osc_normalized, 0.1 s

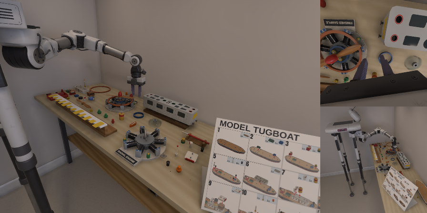R 758 -104 129, 4 0 -100, 34 -94 1, 36. Base. Camera 40 -805 501, 75 52 -41, 60 -80 8

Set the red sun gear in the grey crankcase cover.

[0.032, 0.162, -0.001, -0.002, -0.009, 0.030, 0.35, 0.000, 0.000, 0.000]
